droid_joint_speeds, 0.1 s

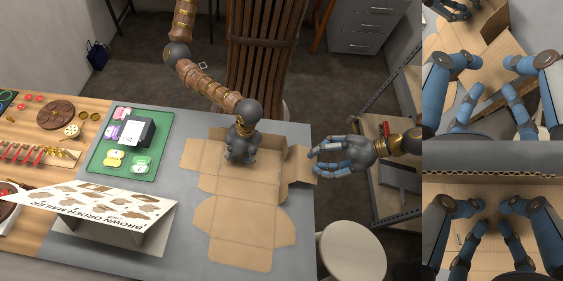R joints 27 38 -72 93 37 -104 6, 625 -33 21, -2 -2 -100, 71 70 -2, 34, tips 0 -29 180, 26 1 179, 0 25 178, -26 0 179. L joints 66 70 -109 89 121 -56 5, 643 239 94, 0 -74 -67, -100 0 -1, 50, tips 0 35 179, 35 0 179, 0 -35 179, -38 -2 180. Torso joints 413. Base. Camera 1058 -44 862, -49 -12 -86, -18 98 -4

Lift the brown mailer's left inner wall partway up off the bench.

[0.00, 0.00, 0.00, 0.01, 0.00, -0.01, 0.01, 0.87, 0.000, 0.000, 0.000, 0.000, 0.000, 0.000, 0.000, 0.000, 0.000, 0.000, 0.000, 0.000, 0.04, 0.14, 0.01, 0.03, 0.05, -0.09, -0.36, 0.74, 0.000, 0.000, 0.000, 0.000, 0.000, 0.000, 0.000, 0.000, 0.000, 0.011, 0.002, -0.002, -0.004, 0.000, 0.000, 0.00]
